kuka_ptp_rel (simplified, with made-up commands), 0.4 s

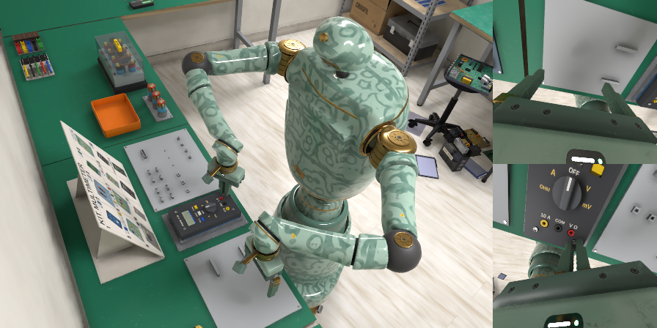R joints 102 21 -111 109 109 -83 81, 414 -57 862, 0 0 -100, 53 -85 0, 7. L joints 100 53 -97 102 121 -101 78, 497 278 927, 0 0 -100, -4 -100 0, 110. Torso joints 289. Base. Camera 881 688 1953, -40 -55 -73, -85 52 8

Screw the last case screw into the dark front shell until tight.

R: PTP_REL {A1 4.06, A2 -2.60, A3 -4.60, A4 -0.22, A5 0.58, A6 5.38, A7 39.61}
R: GRIP(0.3)
